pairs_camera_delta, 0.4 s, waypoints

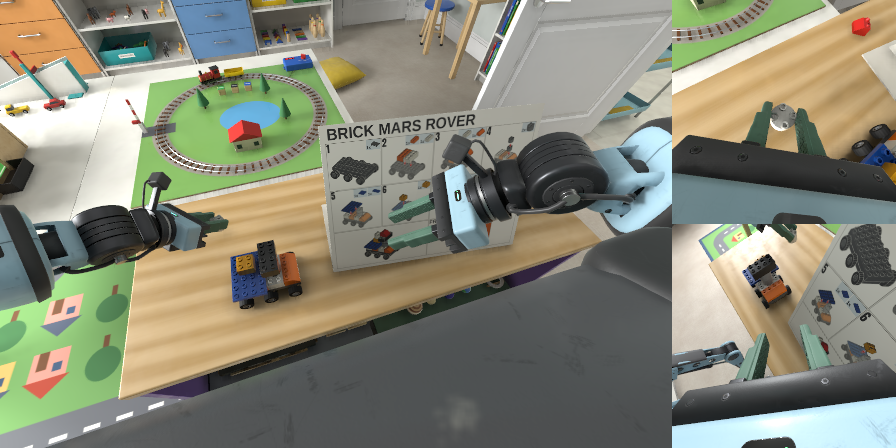R 99 8 431, -73 32 61, 13 -81 57, 41. L -267 -7 594, 34 -12 93, 88 40 -27, 30. Base. Camera 544, 0 -57 -82

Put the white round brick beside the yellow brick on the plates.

R: position x=+0 y=+0 z=+0 | L: position x=+4 y=-8 z=-18 rotation rx=+0.0 ry=+0.3 rz=+0.4 grip=-30 | base forward=+0 left=+0 turn_left=+0.0
